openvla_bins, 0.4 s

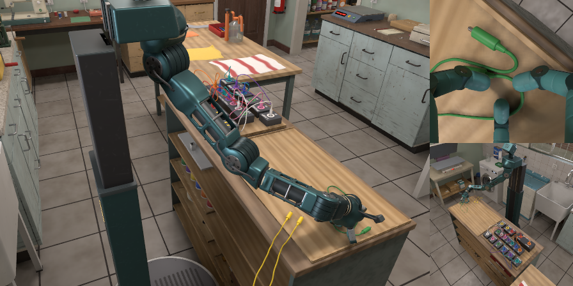R 421 269 1107, 32 61 72, -81 58 -13, 28, tips 0 -23 137, 20 11 136, -19 11 137. Base. Camera 1717, 1 -84 -54

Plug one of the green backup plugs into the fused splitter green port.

118 120 140 128 128 128 49 128 128 128 127 128 129 128 128 128 128 128 128
